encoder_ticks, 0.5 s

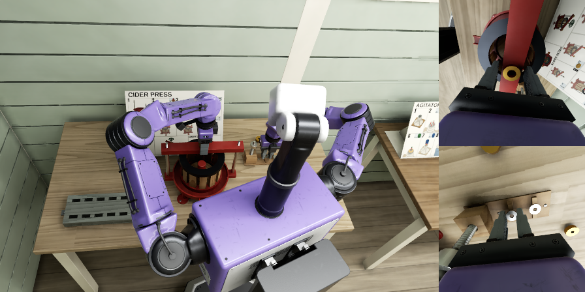R joints 99 59 42 95 76 58 38, 468 -365 36, 0 0 -100, -33 -94 0, 23. L joints 122 4 56 90 -32 -76 -21, 470 -31 260, 0 0 -100, 95 -33 0, 54. Torso joints 801. Base. Camera -198 320 1198, 53 -34 -78, -43 -90 9
3173,2715,2527,3130,2916,2706,2476,23,3439,2098,2687,3069,1679,1186,1809,54,801,0,0,2048

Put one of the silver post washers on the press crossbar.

3380,2755,2529,3237,2908,2916,2428,0,3542,2277,2668,3298,1646,1198,1832,54,801,0,0,2048
